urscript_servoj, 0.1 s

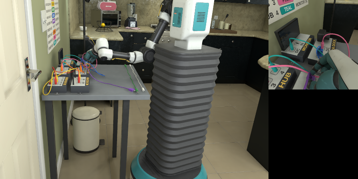R joints 21 0 79 -47 -80 120, 542 -362 924, 57 -18 -80, -29 -96 0, 1, tips 17 35 124, 17 58 125, 7 44 66, -10 40 59, -21 40 53. Torso joints 415. Base. Camera 943 1206 1338, -43 -84 -34, -90 44 6
servoj([0.3590, -0.0035, 1.3809, -0.8206, -1.3985, 2.0909])
rq_move(252)
set_thumb([0.017, 0.035, 0.124])
set_index([0.017, 0.058, 0.125])
set_middle([0.007, 0.044, 0.066])
set_ring([-0.010, 0.040, 0.059])
set_little([-0.021, 0.040, 0.053])
set_torso([0.415])
set_base([0.000, 0.000, 0.0000])

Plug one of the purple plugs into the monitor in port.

servoj([0.3583, -0.0031, 1.3697, -0.8167, -1.3958, 2.0952])
rq_move(255)
set_thumb([0.016, 0.039, 0.123])
set_index([0.017, 0.055, 0.124])
set_middle([0.007, 0.045, 0.065])
set_ring([-0.010, 0.042, 0.058])
set_little([-0.021, 0.041, 0.053])
set_base([0.000, 0.000, -0.0001])
